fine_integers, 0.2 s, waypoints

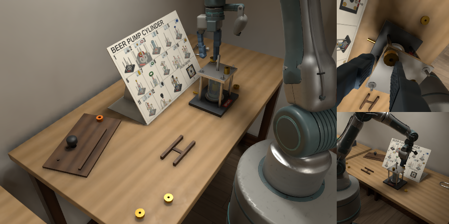R 462 -237 177, -18 12 -98, -93 -33 13, 31. Base. Camera -65 611 695, 52 -58 -62, -75 -66 0
46196,-23706,17682,25386,-18091,-3331,3149,0,0,0

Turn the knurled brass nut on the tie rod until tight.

46251,-22926,17133,25383,-18093,-3336,3149,-40,44,-1
